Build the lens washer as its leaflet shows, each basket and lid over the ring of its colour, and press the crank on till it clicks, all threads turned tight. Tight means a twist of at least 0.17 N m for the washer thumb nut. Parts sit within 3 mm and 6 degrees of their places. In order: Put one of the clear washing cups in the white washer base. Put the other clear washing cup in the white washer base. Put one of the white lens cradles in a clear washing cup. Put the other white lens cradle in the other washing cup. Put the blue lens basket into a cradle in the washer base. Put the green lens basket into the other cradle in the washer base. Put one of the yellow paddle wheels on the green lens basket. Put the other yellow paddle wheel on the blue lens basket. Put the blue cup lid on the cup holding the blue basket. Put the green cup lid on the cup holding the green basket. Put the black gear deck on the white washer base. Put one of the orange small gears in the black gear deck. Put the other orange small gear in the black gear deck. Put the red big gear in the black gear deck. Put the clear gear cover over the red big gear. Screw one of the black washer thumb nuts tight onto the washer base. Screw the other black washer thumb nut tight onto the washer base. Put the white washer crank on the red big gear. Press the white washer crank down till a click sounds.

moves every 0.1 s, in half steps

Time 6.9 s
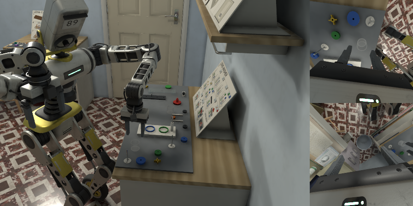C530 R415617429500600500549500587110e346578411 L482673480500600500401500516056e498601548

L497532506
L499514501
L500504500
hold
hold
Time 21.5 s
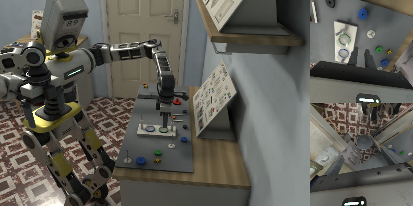C530 R415617429500600500549500587110e346578411 L517669493499600500491500400021e501600564

L553504445
L533510465
L518514481
L507510493
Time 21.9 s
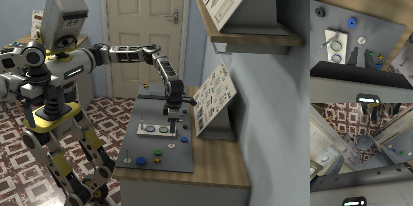C530 R415617429500600500549500587110e346578411 L524671486500600500491500400021e500603554

hold
L501502501
hold
L500502500
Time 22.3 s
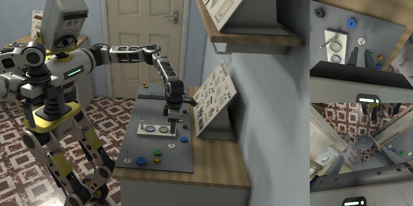C530 R415617429500600500549500587110e346578411 L524671486500600500491500400021e500604553

L500514500
L501530499
L501538499
L500538500e500512494
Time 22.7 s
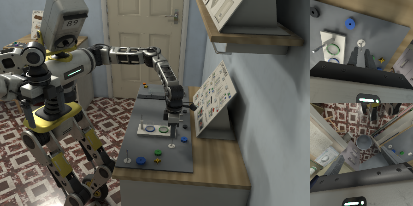C530 R415617429500600500549500587110e346578411 L524677486500600500491500400021e500607553

L499532501
L500520500
L500512500
L500506500
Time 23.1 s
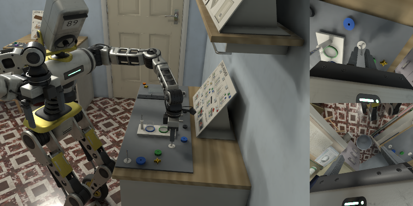C530 R415617429500600500549500587110e346578411 L524682486500600500491500400021e500608552

L500504500
L500502500500500500479
hold
hold
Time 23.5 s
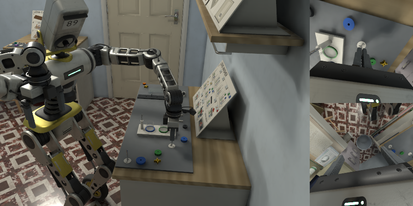C530 R415617429500600500549500587110e346578411 L524682486500600500491500400004e500609552

hold
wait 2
L500484500
L499466507
L492442526
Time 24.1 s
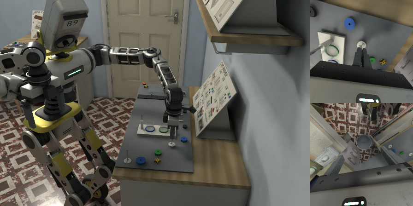C530 R415617429500600500549500587110e346578411 L524678487500600500491500400004e500607553

L485428547
L476434571
L469450590
L471472588
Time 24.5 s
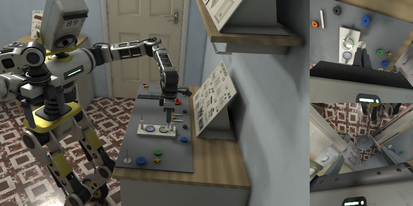C530 R415617429500600500549500587110e346578411 L519665502501600499491499400004e500598571

L475492573
L484510546
L493516521
L497512506
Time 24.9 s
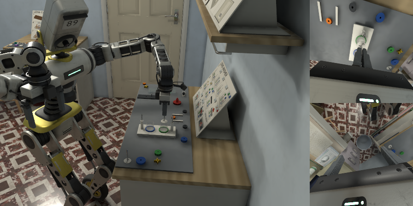C530 R415617429500600500549500587110e346578411 L515665512500600500491500400004e499598582

hold
L500502500
hold
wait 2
L500502500
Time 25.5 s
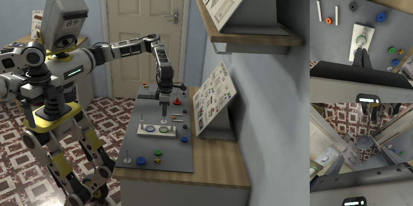C530 R415617429500600500549500587110e346578411 L515666513500600500491500400004e499598582

L501504501
L501508501
L500510500
L500510500
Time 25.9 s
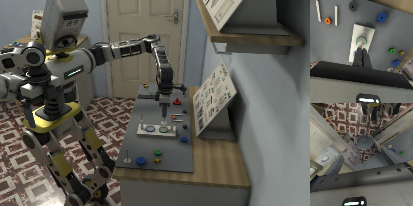C530 R415617429500600500549500587110e346578411 L515668513500600500491500400004e499599582

L500510500
L500512500
L500512500
L500510500
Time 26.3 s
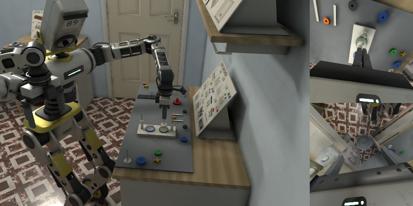C530 R415617429500600500549500587110e346578411 L515670513500600500491500400004e500600582

L500510500
L500512500
L500512500
L500510500
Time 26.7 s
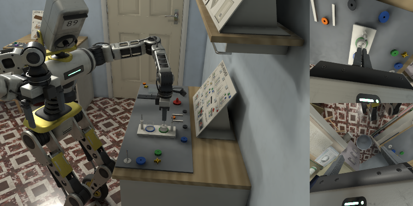C530 R415617429500600500549500587110e346578411 L515673513500600500491500400004e500601581

L499510499e500496497
L499510499
L500510500
L500512500
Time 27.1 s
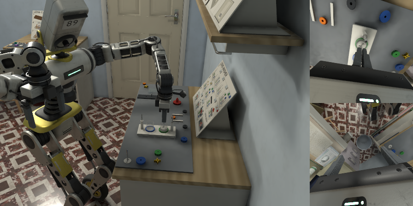C530 R415617429500600500549500587110e346578411 L515675513500600500491500400004e500601581

L500512500
L500510500
L500508500
hold
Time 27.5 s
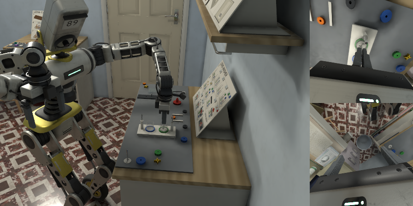C530 R415617429500600500549500587110e346578411 L515677513500600500491500400004e500602581

hold
L500502500500500500518
hold
hold
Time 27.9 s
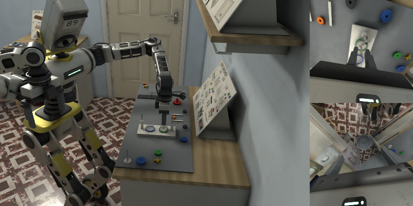C530 R415617429500600500549500587110e346578411 L515677513500600500491500400022e500602580

hold
L500496500
L500482500
L500466500
L493448490
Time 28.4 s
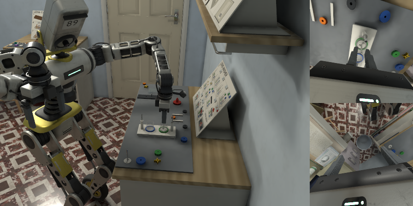C530 R415617429500600500549500587110e346578411 L515674513500600500491500400022e500601581

L483442478
L462462450
L442488425
L431504410
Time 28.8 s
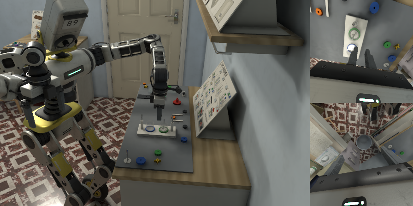C530 R415617429500600500549500587110e346578411 L507665502500600500491500400022e500597573

L427506403e495490404
L424506403
L426506404
L426508404
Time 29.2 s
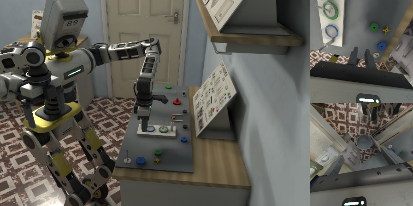C530 R415617429500600500549500587110e346578411 L490667481500600500491500400022e498596551

L427506405
L436506417
L449508435
L469514460
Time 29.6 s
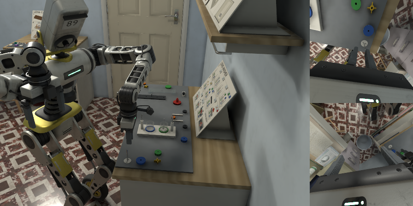C530 R415617429500600500549500587110e346578411 L476668462500600501491501400022e490598531

L488518483
L498514496
hold
hold
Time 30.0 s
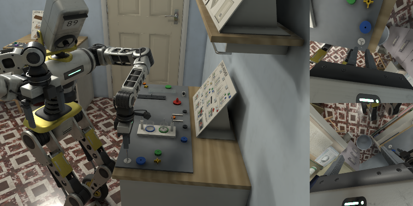C530 R415617429500600500549500587110e346578411 L475671460500600500491500400022e489600529

hold
L500516500
L500532500
L499538501
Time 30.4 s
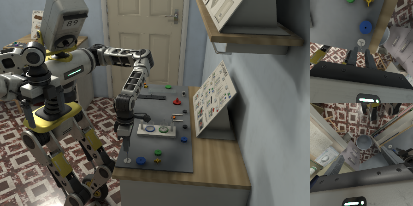C530 R415617429500600500549500587110e346578411 L474676460500600500491500400022e489602529

L499536501
L500528500
L500520500
L500512500
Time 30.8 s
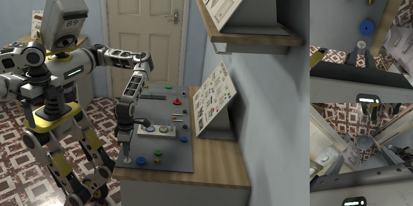C530 R415617429500600500549500587110e346578411 L474681460500600500491500400022e489605528

L500506500
hold
hold
L500502500500500500478
hold
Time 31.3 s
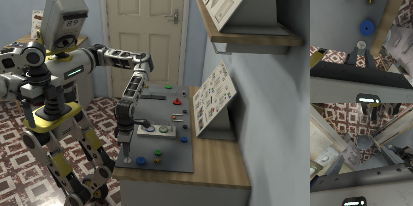C530 R415617429500600500549500587110e346578411 L474682460500600500491500400018e489606528

hold
hold
hold
hold
L502484504
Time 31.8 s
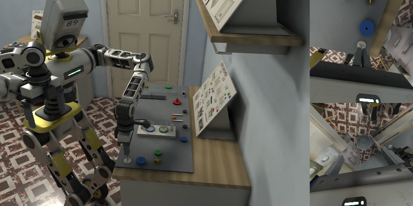C530 R415617429500600500549500587110e346578411 L474682460500600500491500400004e489606528

L506468511
L516454535
L527448564
L537456588
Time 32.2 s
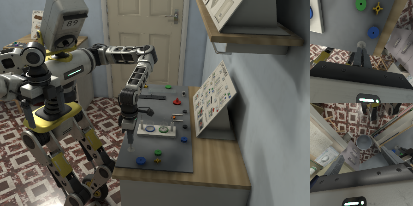C530 R415617429500600500549500587110e346578411 L479671471500600499491499400004e493600537

L543468599
L546476605
L546480608e517480610
L546484608e508484610
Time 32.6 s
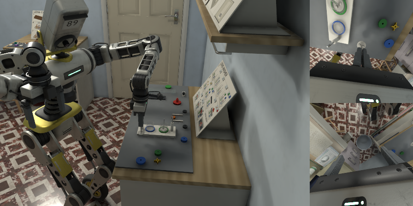C530 R415617429500600500549500587110e346578411 L489666494500600499491499400004e499595561

L545486604
L539492590
L531498571
L521504548
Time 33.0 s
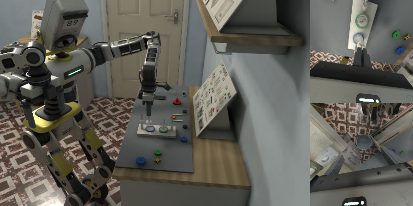C530 R415617429500600500549500587110e346578411 L497665512500600499491499400004e499595582

L511508527
L506506511
hold
L500500500
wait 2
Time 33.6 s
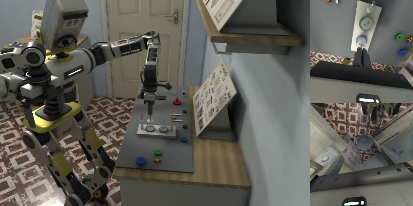C530 R415617429500600500549500587110e346578411 L498666514500600500491500400004e498596585

L501504499
L501506499
L500508500
L500510500
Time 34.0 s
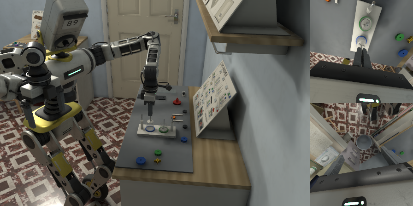C530 R415617429500600500549500587110e346578411 L498667514500600500491500400004e498596585

L500512500
L500510500
L500510500
L500512500
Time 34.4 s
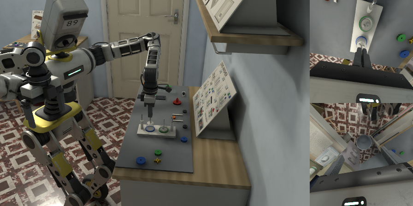C530 R415617429500600500549500587110e346578411 L498669514500600500491500400004e499597584

L500512500
L500510500
L500510500
L500510500
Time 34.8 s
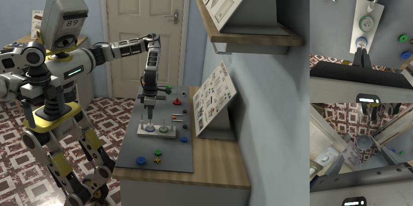C530 R415617429500600500549500587110e346578411 L498672514500600500491500400004e499598584

L500512500
L500512500
L500510500
L500510500
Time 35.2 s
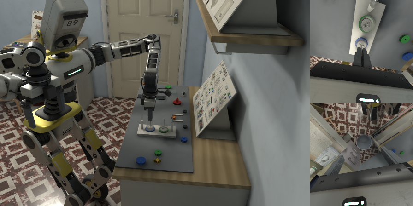C530 R415617429500600500549500587110e346578411 L498674514500600500491500400004e499600584

L500512500
L500512500
L500510500
L500508500
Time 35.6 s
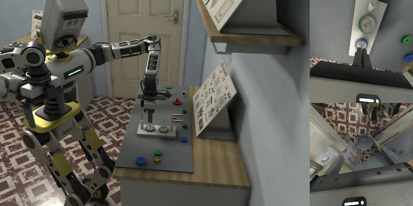C530 R415617429500600500549500587110e346578411 L498677514500600500491500400004e499601583

hold
hold
L500502500500500500518
hold
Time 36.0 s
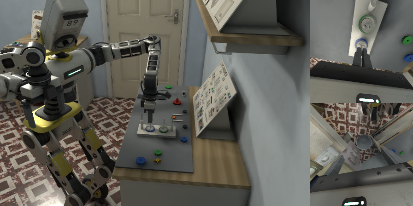C530 R415617429500600500549500587110e346578411 L498677514500600500491500400020e500601583

hold
hold
L500494500
L500482500
L501466499e496478502
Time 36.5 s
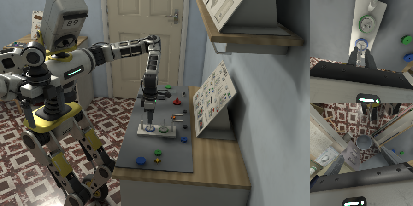C530 R415617429500600500549500587110e346578411 L498676514500600500491500400022e499600583

L510446496
L525438491500500500526
L553454479
L578472467
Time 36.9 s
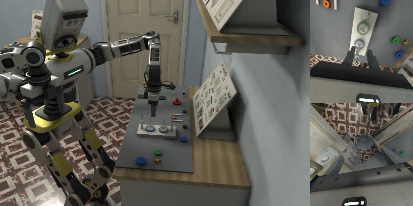C530 R415617429500600500549500587110e346578411 L504664512500600500491500400048e499595582

L595482461
L602484460
L602486460
L594492463
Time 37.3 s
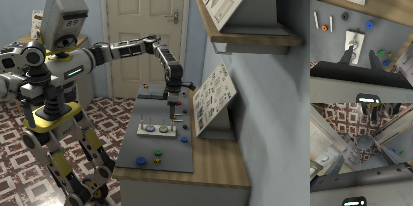C530 R415617429500600500549500587110e346578411 L526660503499600500491500400048e500597570

L574510471
L553534479
L532568487
L514590494
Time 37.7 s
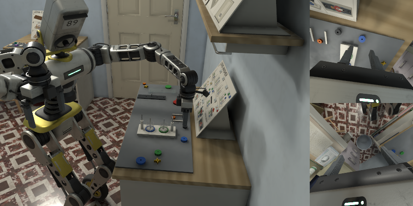C530 R415617429500600500549500587110e346578411 L538668498499600500491500400048e501603558

L504586498
L503570500
L500548500
L500526500
